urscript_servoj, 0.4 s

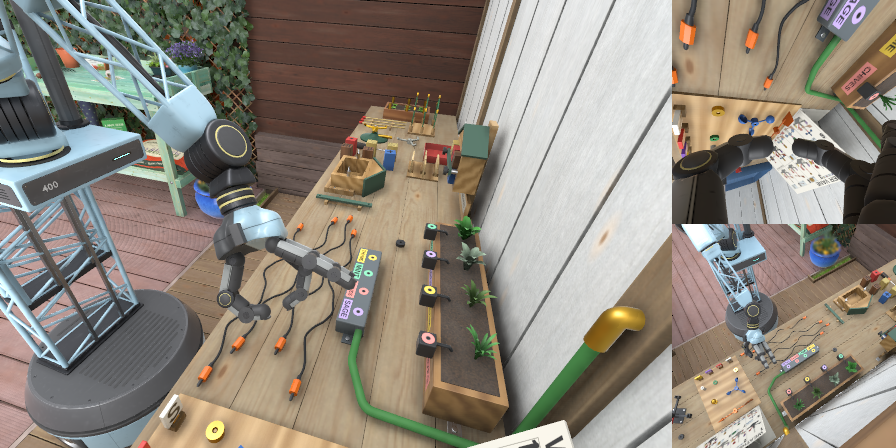R joints 30 39 29 107 80 -33 -127, 845 -192 171, 55 -38 -74, 81 46 36, 21, tips 0 -25 157, 30 123 158, 0 20 159, -30 123 158. Torso joints 543. Camera 1020 -503 586, -23 79 -56, 95 31 5
servoj([0.5231, 0.6784, 0.5091, 1.8718, 1.3919, -0.5703, -2.2090])
rq_move(219)
set_thumb([0.000, -0.025, 0.157])
set_index([0.030, 0.123, 0.158])
set_middle([0.000, 0.020, 0.159])
set_ring([-0.030, 0.123, 0.158])
set_torso([0.543])

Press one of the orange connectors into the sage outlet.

servoj([0.4660, 0.8622, 0.5308, 1.6082, 1.7759, -0.8125, -2.4832])
rq_move(214)
set_thumb([0.000, -0.025, 0.158])
set_index([0.030, 0.124, 0.157])
set_middle([0.000, 0.023, 0.160])
set_ring([-0.030, 0.124, 0.157])
